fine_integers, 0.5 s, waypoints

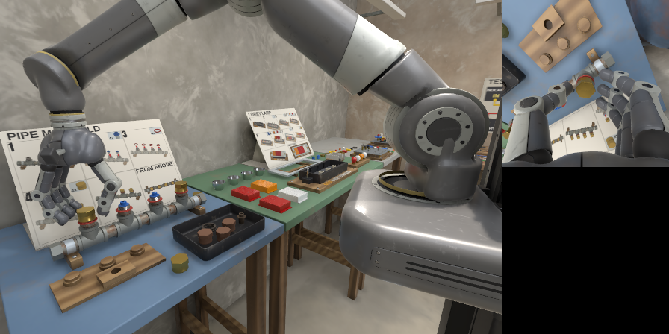R 684 218 962, 0 0 -100, 81 59 0, 45, tips 0 -35 176, 30 33 178, 0 33 178, -30 33 178. Base. Camera 119 510 1199, 45 -85 -27, -88 -47 -1
68430,21847,96170,-14185,-28020,-55,4505,0,-3531,17591,3034,3255,17773,0,3304,17832,-3034,3295,17786,0,0,0

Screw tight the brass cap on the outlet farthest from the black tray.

68453,21873,96157,1563,-31376,-45,4530,0,-3593,17585,3034,3279,17763,0,3357,17825,-3034,3303,17780,-8,0,2
